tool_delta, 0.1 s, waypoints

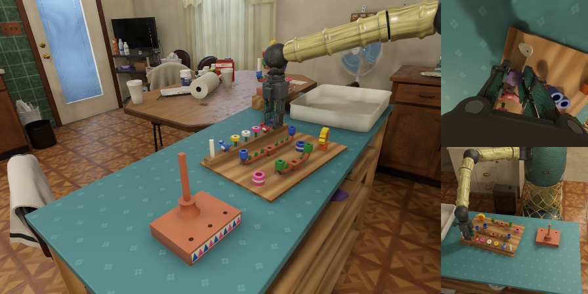R 186 368 972, 0 100 0, 68 0 -73, 28. Camera 436, -2 44 90, 100 5 0

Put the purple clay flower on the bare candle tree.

R499500499500500500495
